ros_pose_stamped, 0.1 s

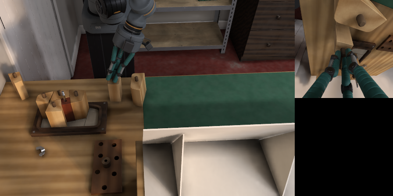R 504 54 966, 23 -41 -88, 55 80 -23, 16. Base. Camera 1332 154 1718, -69 3 -73, 4 100 -1
pose: {position: {x: 0.5045, y: 0.0539, z: 0.9662}, orientation: {x: 0.261, y: 0.934, z: -0.173, w: 0.171}}
gripper: {position: 0.0156}
base: {forward: 0.0000, left: 0.0000, turn_left: 0.000}

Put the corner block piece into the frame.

pose: {position: {x: 0.5054, y: 0.0519, z: 0.9812}, orientation: {x: 0.257, y: 0.935, z: -0.172, w: 0.172}}
gripper: {position: 0.0000}
base: {forward: 0.0000, left: -0.0001, turn_left: 0.000}
